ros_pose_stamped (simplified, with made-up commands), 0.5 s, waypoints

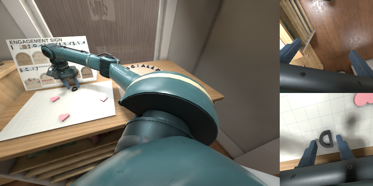R 597 -399 853, -1 -1 -100, 82 57 -1, 44. L 378 175 1136, 0 0 -100, 0 100 0, 110. Base. Head -72 40. Camera 56 -81 1196, 24 -73 -64, -95 -31 0
right_pose: {position: {x: 0.5974, y: -0.3990, z: 0.8526}, orientation: {x: -0.463, y: -0.886, z: 0.005, w: 0.004}}
right_gripper: {position: 0.0440}
left_pose: {position: {x: 0.3780, y: 0.1754, z: 1.1356}, orientation: {x: 0.001, y: -1.000, z: 0.000, w: 0.000}}
left_gripper: {position: 0.1100}
base: {forward: 0.0000, left: 0.0000, turn_left: 0.000}
head: {pan: -1.253, tilt: 0.701}

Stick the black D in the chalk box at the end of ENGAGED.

right_pose: {position: {x: 0.5974, y: -0.3990, z: 0.8426}, orientation: {x: -0.463, y: -0.886, z: 0.002, w: 0.007}}
left_pose: {position: {x: 0.3779, y: 0.1755, z: 1.1356}, orientation: {x: 0.001, y: -1.000, z: 0.000, w: 0.000}}
base: {forward: -0.0001, left: -0.0002, turn_left: 0.000}
